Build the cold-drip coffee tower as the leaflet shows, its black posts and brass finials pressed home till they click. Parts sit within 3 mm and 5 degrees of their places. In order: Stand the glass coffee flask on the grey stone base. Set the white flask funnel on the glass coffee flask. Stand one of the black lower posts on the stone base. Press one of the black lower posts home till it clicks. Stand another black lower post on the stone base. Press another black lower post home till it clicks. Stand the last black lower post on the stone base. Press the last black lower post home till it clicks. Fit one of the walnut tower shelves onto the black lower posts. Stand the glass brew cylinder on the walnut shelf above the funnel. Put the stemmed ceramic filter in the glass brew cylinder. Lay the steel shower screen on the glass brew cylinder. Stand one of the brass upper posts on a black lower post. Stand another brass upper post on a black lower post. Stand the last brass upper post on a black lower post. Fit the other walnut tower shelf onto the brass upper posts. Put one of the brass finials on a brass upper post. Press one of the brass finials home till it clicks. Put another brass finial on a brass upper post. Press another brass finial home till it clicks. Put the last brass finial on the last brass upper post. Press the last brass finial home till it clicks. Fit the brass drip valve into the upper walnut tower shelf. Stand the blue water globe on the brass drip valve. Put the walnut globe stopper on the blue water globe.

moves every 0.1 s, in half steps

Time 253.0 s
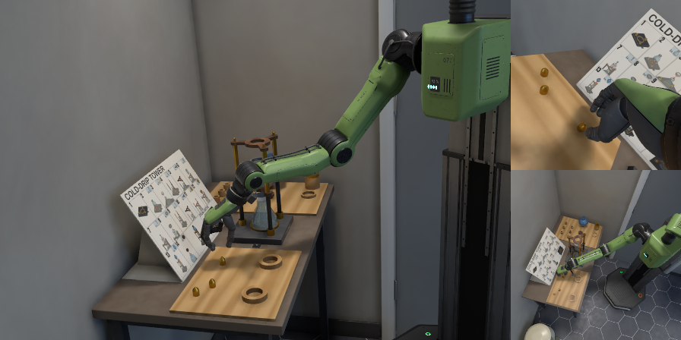C519 R461678611500600500400500493030t515524625i524570626m506569626r490540566e551623647

R501500498
hold
hold
R501500498
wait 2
R501518498500498500500
R501536498500496500500
R501544498500496500500
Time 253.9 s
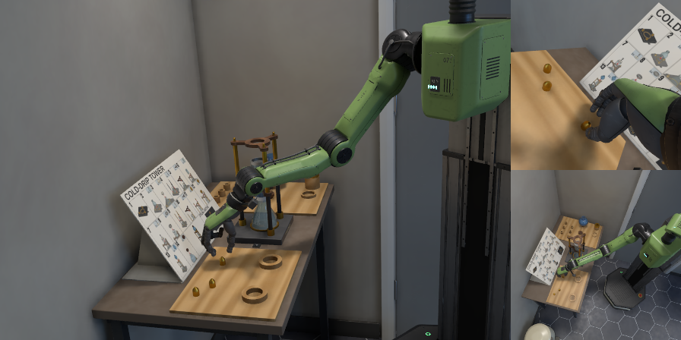C519 R461683611500600500400500491030t515524625i524570626m506569626r490540566e551623646

R500544500500496500500
R502536501
R500524500499498502500
R500512500
hold
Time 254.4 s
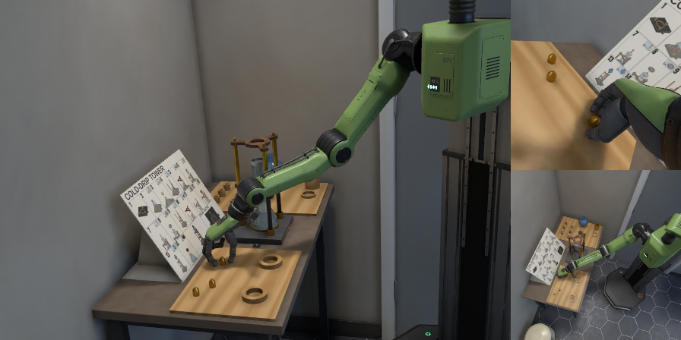C519 R461691611500600500401500488030t515524625i524570626m506569626r490540566e550622644

R502502501500500500500
R500500500
Rt500506500i500494500m500495500
Ri500493500m500494500
Rt500506500i500493500m500494500
Rt500506499i500493499m500494499
Rt500506499i500493499m500494499
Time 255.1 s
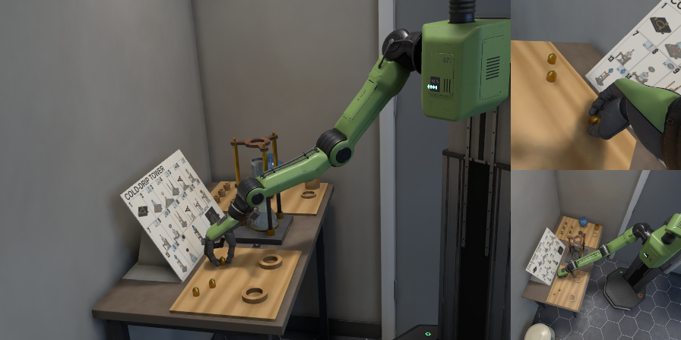C519 R461691611500600500401500488015t515531625i524561626m506562626r490540566e550622644

Rt500505500i500494500m500494500
Rt500499500i500495500m500500499
Rt501505498i499498499m500498498r500500499
Rt501513496i498497498m500495497r500500497
hold
